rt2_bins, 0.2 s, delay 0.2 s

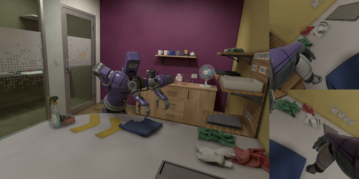R 579 -179 173, 0 0 -100, 97 24 0, 57, tips 15 11 125, 21 83 125, 4 82 125, -13 83 122. L 549 41 173, 0 0 -100, -97 -24 0, 56, tips 15 -11 125, 21 -82 126, 4 -83 125, -12 -84 122. Base. Camera 1443 -923 617, -78 59 -22, 59 80 4

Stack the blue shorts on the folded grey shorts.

0 128 128 128 128 128 128 105 128 128 128 128 128 128 128 128 128 128 128 128 128 128 128 128 128 128 105 128 128 128 128 128 128 128 128 128 128 128 128 125 120 133
